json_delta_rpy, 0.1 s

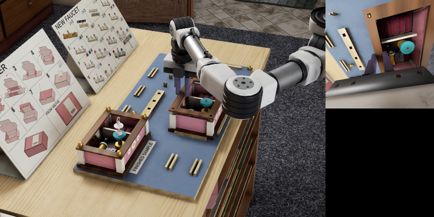R 649 127 103, 0 0 -100, -98 -18 0, 19. Base. Camera -72 1401 1060, 44 -69 -57, -86 -52 -2

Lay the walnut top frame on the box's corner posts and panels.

{"arm": {"position": {"x": 0.1, "y": 0.1, "z": -2.6}, "grip": 0.12}}
